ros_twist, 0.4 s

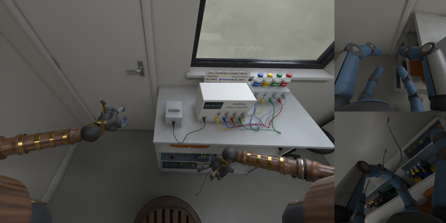R 392 -337 678, -1 0 -100, 100 -3 -1, 0, tips 0 -7 164, 116 0 177, 0 10 164, -116 0 177. L 651 307 985, 82 -12 -56, 39 -61 69, 55, tips 0 37 179, 38 0 179, 0 -38 179, -38 0 179. Base. Head 0 50. Camera 112 0 1665, 64 0 -77, 0 -100 0

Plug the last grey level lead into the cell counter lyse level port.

right_twist: {linear: {x: -0.002, y: 0.001, z: 0.110}, angular: {x: 0.00, y: 0.00, z: 0.00}}
right_gripper: {position: 0.000}
right_thumb: {thumb_x: 0.000, thumb_y: 0.000, thumb_z: 0.000}
right_index: {index_x: 0.000, index_y: 0.000, index_z: 0.000}
right_middle: {middle_x: 0.000, middle_y: 0.000, middle_z: 0.000}
right_ring: {ring_x: 0.000, ring_y: 0.000, ring_z: 0.000}
left_twist: {linear: {x: -0.001, y: -0.001, z: 0.110}, angular: {x: 0.00, y: 0.00, z: 0.00}}
left_gripper: {position: 0.055}
left_thumb: {thumb_x: 0.000, thumb_y: 0.000, thumb_z: 0.000}
left_index: {index_x: 0.000, index_y: 0.000, index_z: 0.000}
left_middle: {middle_x: 0.000, middle_y: 0.000, middle_z: 0.000}
left_ring: {ring_x: 0.000, ring_y: 0.000, ring_z: 0.000}
cmd_vel: {linear: {x: 0.000, y: 0.000}, angular: {z: 0.000}}
head: {pan: 0.00, tilt: 0.00}
